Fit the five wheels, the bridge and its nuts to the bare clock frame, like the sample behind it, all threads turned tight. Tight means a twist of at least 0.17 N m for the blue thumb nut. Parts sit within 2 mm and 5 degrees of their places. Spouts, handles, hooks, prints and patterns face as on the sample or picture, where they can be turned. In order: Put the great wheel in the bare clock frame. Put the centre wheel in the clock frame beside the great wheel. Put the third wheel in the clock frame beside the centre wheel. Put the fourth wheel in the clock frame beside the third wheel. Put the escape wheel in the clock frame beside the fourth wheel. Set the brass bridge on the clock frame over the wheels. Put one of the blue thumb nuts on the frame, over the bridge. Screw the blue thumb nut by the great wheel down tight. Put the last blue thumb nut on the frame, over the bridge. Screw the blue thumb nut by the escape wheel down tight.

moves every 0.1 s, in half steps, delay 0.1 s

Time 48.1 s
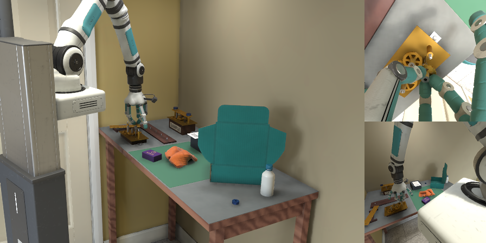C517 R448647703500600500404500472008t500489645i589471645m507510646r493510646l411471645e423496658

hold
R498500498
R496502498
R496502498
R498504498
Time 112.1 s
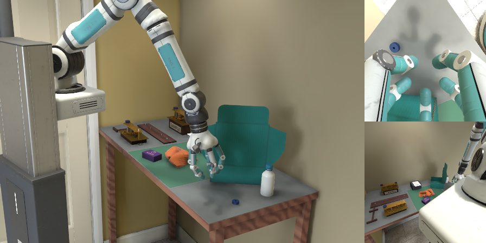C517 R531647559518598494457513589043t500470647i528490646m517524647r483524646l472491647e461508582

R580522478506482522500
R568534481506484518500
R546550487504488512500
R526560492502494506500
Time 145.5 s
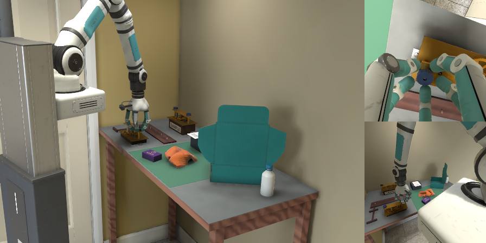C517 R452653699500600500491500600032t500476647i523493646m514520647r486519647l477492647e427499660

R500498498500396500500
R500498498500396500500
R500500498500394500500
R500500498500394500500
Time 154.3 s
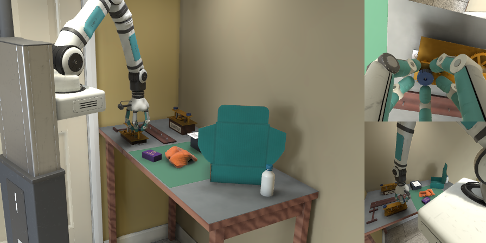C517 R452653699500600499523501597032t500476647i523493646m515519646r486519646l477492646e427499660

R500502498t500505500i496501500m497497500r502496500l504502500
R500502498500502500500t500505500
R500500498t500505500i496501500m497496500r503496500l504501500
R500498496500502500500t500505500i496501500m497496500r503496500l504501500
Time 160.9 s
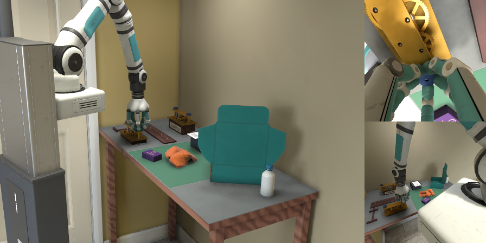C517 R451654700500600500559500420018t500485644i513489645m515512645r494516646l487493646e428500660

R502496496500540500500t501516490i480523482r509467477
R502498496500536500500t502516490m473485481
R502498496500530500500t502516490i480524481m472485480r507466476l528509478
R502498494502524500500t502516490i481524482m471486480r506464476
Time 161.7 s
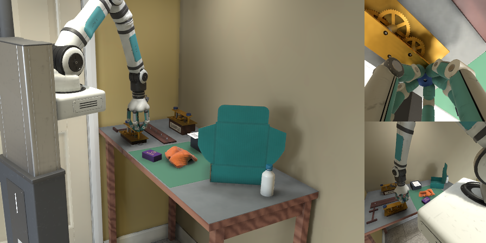C517 R452654700500600500531500405017t500485644i514495645m514509645r495518647l484496647e428500660

Rt502515490i480515484m470491482
Rt502515490m470491481r505462474l533506476
Rt503515490m469491481
Rt502511494i485510490m478491487r507471482l525505485
Rt501503498i496503497m494497497r502492496l508502496
Rt500499500i501500500m500501500r500501500l500500501
Rm500501500r499501500l499500500
Ri500501500
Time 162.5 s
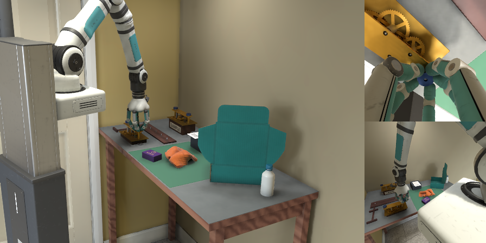C517 R452653700500600500529500404022t500483645i516493646m517510645r495520647l483496647e428500660

Rt500500499i500501499m499501499r498500499l499499499
R498496494t500497499i503500499m500503499r497502499l497499499
R498480494t500491500i509499499m502509500r492506499l491496499
R498460494t500485501i514498500m504514501r490507500l489495500
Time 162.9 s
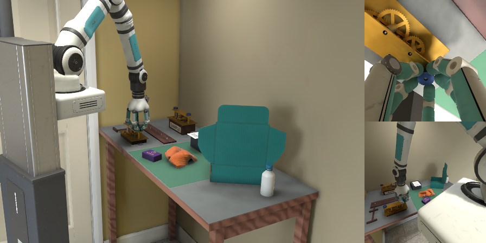C517 R452652699500600500529500404027t500480644i519493645m517513645r491521646l479495646e427499659

R492436486508500494500t500486502i514497501m504514502r490506501l489495501
R486426474516500490500t500493502i508497502m502509502
R479434462522500486500t500498501m500504501r496501500
R475450458524500484500
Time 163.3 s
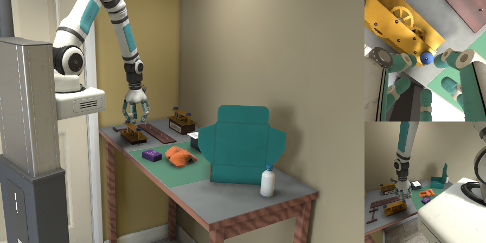C517 R449638695507599510529508405049t500467647i532490647m520526647r482527647l469490647e419486646

R479468464522500488500r499500500
R486482476514500492500
R494492486506500496500
hold
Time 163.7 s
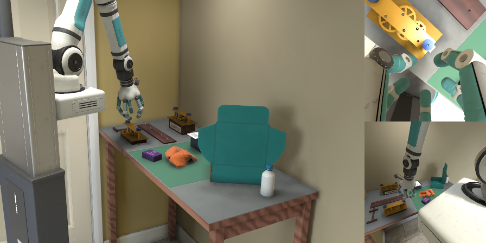C517 R446633690513597522530517406050t500467647i531490647m520526647r481527647l469490647e414481638

hold
hold
hold
hold
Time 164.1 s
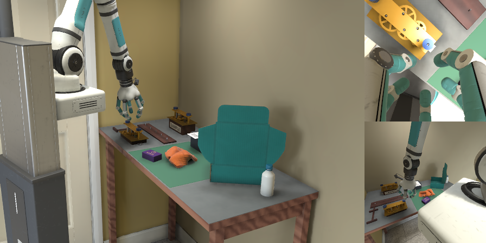C517 R446633690513597522530517406050t500467647i531490647m520526647r481527647l469490647e414481638

hold
hold
hold
hold
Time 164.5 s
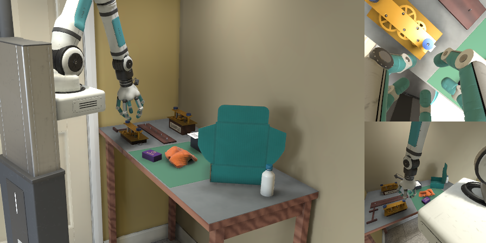C517 R446633690513597522530517406050t500467647i531490647m520526647r481527647l469490647e414481638

hold
hold
hold
hold
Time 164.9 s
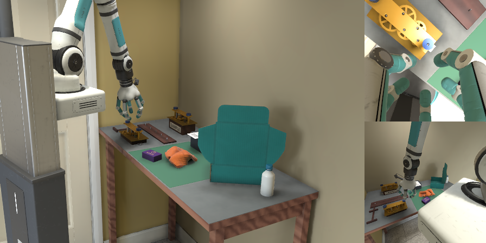C517 R446633690513597522530517406050t500467647i531490647m520526647r481527647l469490647e414481638

done
